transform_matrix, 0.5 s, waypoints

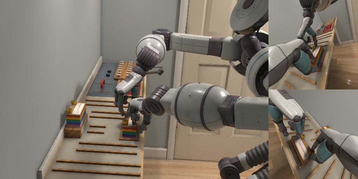R 696 138 77, 0 3 -100, 82 58 2, 7, tips 14 38 152, 24 76 155, 9 55 87. L 641 251 68, 13 -26 -96, -56 78 -29, 16, tips 22 -32 153, 23 -83 154, 9 -54 93. Base. Camera 616 1489 681, 3 -94 -35, -100 -5 4
right matrix: -0.575 0.818 -0.005 0.696 0.817 0.575 0.034 0.138 0.031 0.015 -0.999 0.077; gripper: 0.007; thumb: 0.014 0.038 0.152; index: 0.024 0.076 0.155; middle: 0.009 0.055 0.087
left matrix: -0.817 -0.561 0.133 0.641 -0.576 0.776 -0.257 0.251 0.041 -0.286 -0.957 0.068; gripper: 0.016; thumb: 0.022 -0.032 0.153; index: 0.023 -0.083 0.154; middle: 0.009 -0.054 0.093
base: 0.000 0.000 0.000

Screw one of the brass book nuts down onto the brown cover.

right matrix: -0.570 0.822 -0.009 0.695 0.821 0.570 0.037 0.139 0.035 0.014 -0.999 0.077; gripper: 0.010; thumb: 0.007 0.039 0.153; index: 0.039 0.076 0.155
left matrix: -0.817 -0.562 0.127 0.641 -0.575 0.779 -0.249 0.251 0.041 -0.277 -0.960 0.065; index: 0.023 -0.083 0.155; middle: 0.008 -0.054 0.093
